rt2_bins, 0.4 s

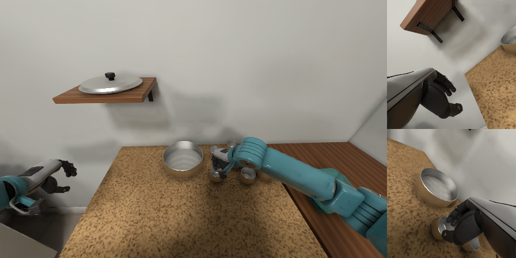R 528 -127 864, 1 0 -100, 95 32 1, 20, tips 15 30 124, 21 64 125, 4 66 125. L 459 388 932, 30 4 -95, -95 -12 -30, 31, tips 15 -24 124, 21 -70 126, 4 -70 125. Base. Head -3 35. Camera 178 -4 1325, 81 -4 -58, -5 -100 0

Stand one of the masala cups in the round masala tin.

0 126 124 110 128 129 129 202 128 127 129 128 130 129 128 127 128 128 128 128 128 128 128 174 128 128 128 128 128 128 128 128 128 128 128 128 128 128
